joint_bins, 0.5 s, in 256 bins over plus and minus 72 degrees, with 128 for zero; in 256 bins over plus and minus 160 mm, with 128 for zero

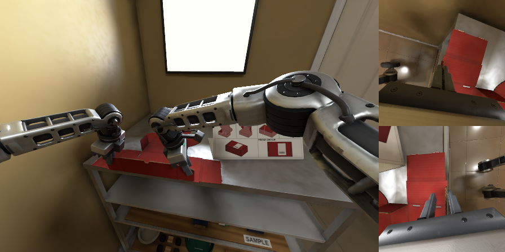R joints 110 -5 -118 70 -72 88 158, 480 -8 921, 9 -35 -93, -100 -1 -9, 29. L joints 94 44 -93 87 -105 96 123, 530 298 920, 13 30 -94, 98 -16 8, 2. Torso joints 350. Base. Camera 132 -2 1255, 90 -2 -43, -3 -100 0

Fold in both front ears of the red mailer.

128 128 128 129 125 127 119 0 130 130 124 132 125 119 106 0 128 128 128 128
